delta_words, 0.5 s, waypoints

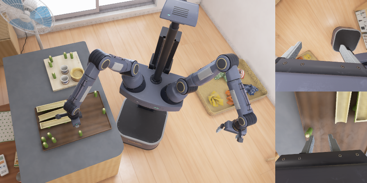R -229 1395 553, 0 100 0, -38 0 93, 40. L 688 1235 460, 0 100 0, -96 0 28, 110. Camera 1509, 10 86 50, 99 -12 0

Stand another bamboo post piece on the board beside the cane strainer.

R right 25 down 13 near 43 tipaway 0 L up 1 away 1 tipaway 0
